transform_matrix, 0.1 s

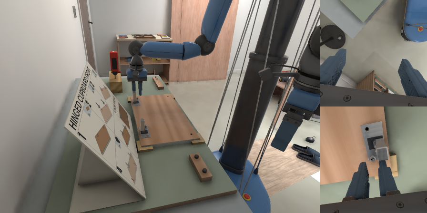R 322 -512 76, 0 0 -100, 73 -68 0, 21. L 516 112 220, 2 -4 -100, -99 16 -3, 94. Base. Camera 980 40 483, -74 -46 -49, -55 84 4
right matrix: 0.684 0.730 -0.001 0.322 0.730 -0.684 -0.005 -0.512 -0.004 0.002 -1.000 0.076; gripper: 0.021
left matrix: -0.165 -0.986 0.025 0.516 -0.986 0.164 -0.037 0.112 0.032 -0.031 -0.999 0.220; gripper: 0.094
base: 0.000 0.000 0.000

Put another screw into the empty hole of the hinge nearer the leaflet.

right matrix: 0.773 0.634 -0.002 0.291 0.634 -0.773 -0.004 -0.522 -0.005 0.002 -1.000 0.098; gripper: 0.024
left matrix: -0.165 -0.986 0.025 0.515 -0.986 0.164 -0.037 0.113 0.033 -0.031 -0.999 0.219
